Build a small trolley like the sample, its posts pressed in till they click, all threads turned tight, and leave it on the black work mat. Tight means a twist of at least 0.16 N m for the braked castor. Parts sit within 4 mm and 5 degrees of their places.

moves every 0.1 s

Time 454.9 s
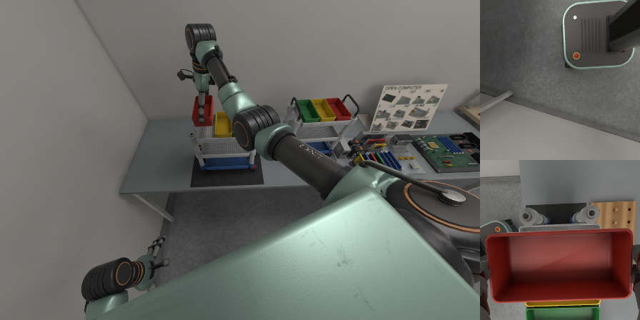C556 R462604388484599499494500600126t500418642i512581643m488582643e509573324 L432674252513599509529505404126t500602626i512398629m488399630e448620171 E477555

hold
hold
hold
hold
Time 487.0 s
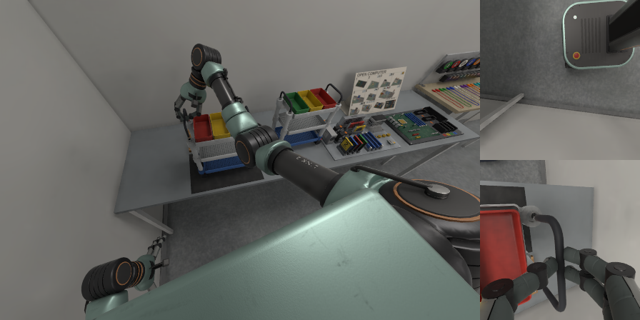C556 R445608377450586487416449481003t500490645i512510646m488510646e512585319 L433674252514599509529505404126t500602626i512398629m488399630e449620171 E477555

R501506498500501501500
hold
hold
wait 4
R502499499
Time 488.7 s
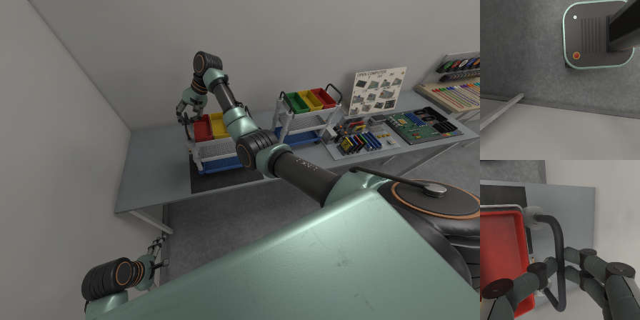C556 R445613377449585487417448481003t500490645i512510646m488510646e512588318 L433674252514599509529505404126t500602626i512398629m488399630e449620171 E477555

R501504499
R501505499
R501505499
R501505499
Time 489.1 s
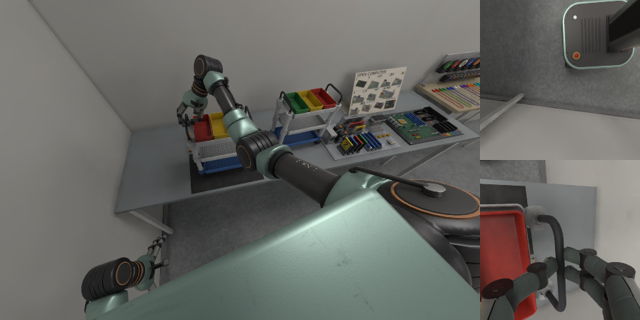C556 R445615377449585487417448481003t500490645i512510646m488510646e513588318 L433674252514599509529505404126t500602626i512398629m488399630e449620171 E477555

R501503499
R501501499
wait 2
Rt500511495i500489495m500489495
Rt500499500i500499500m500499500
Rt500499500i500501500m500501500
Rt500498500i500503500m500503500
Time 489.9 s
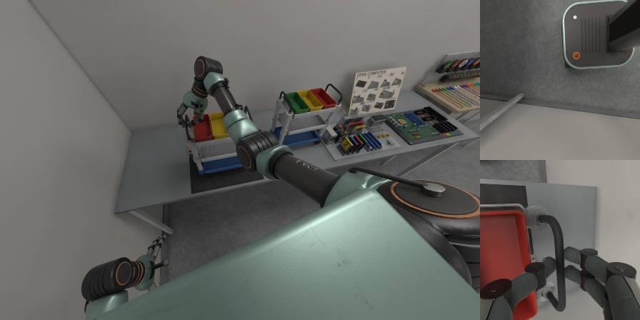C556 R445616377449585487417448481007t500488645i512512647m488512647e513589318 L433674253514599509529505404126t500602626i512398629m488399630e449620171 E477555

Rt500497500i500504500m500504500
Rt500492500i500508500m500508500
Rt500491500i500508500m500508500
R501498499i500506500m500506500
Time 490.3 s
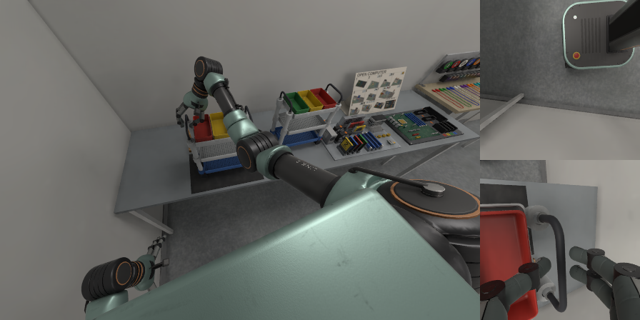C556 R445617377450585487417448481022t500480645i512519647m488519647e513589318 L433674252514599509529505404126t500602626i512398629m488399630e449620171 E477555

hold
hold
hold
R501499499
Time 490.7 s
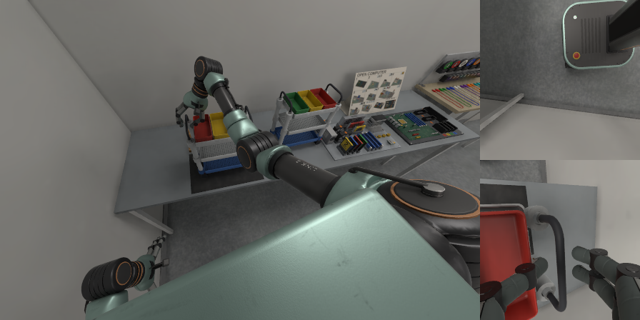C556 R445616377450585487417448481026t500478645i512521647m488521647e513589318 L433674252514599509529505404126t500602626i512398629m488399630e449620171 E477555

R504494500
R509486501
R517481498500503502500
R526483491500508505500
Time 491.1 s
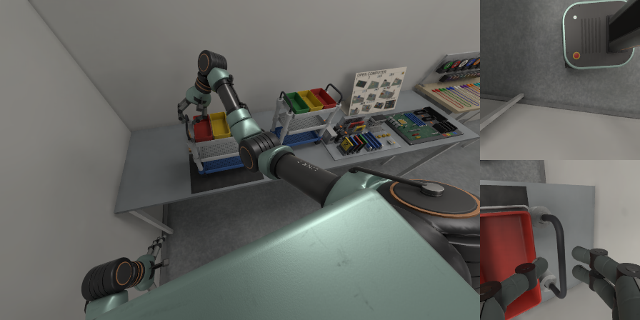C556 R450611377448584489417446483026t500478645i512521647m488521647e515590318 L433674252514599509529505404126t500602626i512398629m488399630e450620171 E477555

R532488484499512507500
R535495477498514508500
R537502471497515508500
R538510466497515507500
